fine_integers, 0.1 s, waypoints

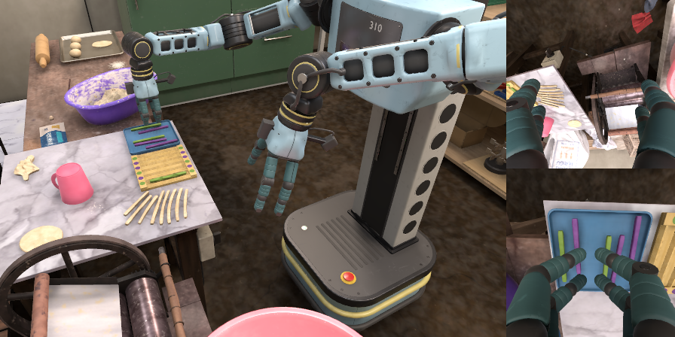R 541 -407 663, 0 1 -100, 5 100 1, 9, tips 19 -12 131, 19 13 131, -19 12 131, -19 -13 131. L 470 171 801, 31 -13 -94, 38 92 0, 112, tips 19 66 131, 19 -66 131, -19 -66 131, -19 66 131. Base. Camera 749 654 1259, -37 -70 -61, -88 47 -1
54122,-40713,66271,740,31362,125,891,1854,-1248,13082,1857,1263,13090,-1857,1246,13078,-1857,-1280,13082,47040,17125,80066,5451,27465,-940,11170,1857,6602,13108,1857,-6609,13105,-1857,-6608,13105,-1857,6600,13108,0,0,0

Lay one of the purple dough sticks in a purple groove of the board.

53815,-42598,65657,676,31399,0,975,1854,-1243,13085,1857,1230,13094,-1857,1255,13074,-1857,-1272,13073,47036,17122,80058,5451,27479,-927,11170,1857,6602,13108,1857,-6609,13105,-1857,-6608,13105,-1857,6600,13108,4,2,1
